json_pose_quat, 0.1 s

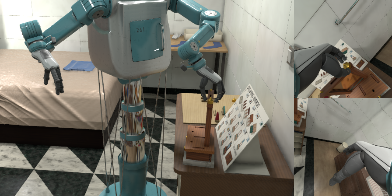R 189 -540 396, -1 1 -100, 100 -1 -1, 96, tips 15 -12 123, 21 106 124, 4 106 125. L 518 0 309, 3 1 -100, -86 -51 -3, 30, tips 15 -24 124, 23 -70 125, 7 -69 125. Base. Camera 1310 -1065 832, -69 62 -38, 66 75 1
{"right": {"position": [0.189, -0.540, 0.396], "rotation": [0.004, -0.710, -0.704, 0.000], "gripper": 0.096, "thumb": [0.015, -0.012, 0.123], "index": [0.021, 0.106, 0.124], "middle": [0.004, 0.106, 0.125]}, "left": {"position": [0.518, 0.000, 0.309], "rotation": [0.012, -0.869, 0.495, -0.011], "gripper": 0.030, "thumb": [0.015, -0.024, 0.124], "index": [0.023, -0.070, 0.125], "middle": [0.007, -0.069, 0.125]}, "base": [0.000, 0.000, 0.000]}

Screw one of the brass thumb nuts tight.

{"right": {"position": [0.189, -0.540, 0.395]}, "left": {"position": [0.517, 0.001, 0.307], "rotation": [0.015, -0.905, 0.425, -0.006], "thumb": [0.015, -0.023, 0.124], "index": [0.023, -0.069, 0.125]}}
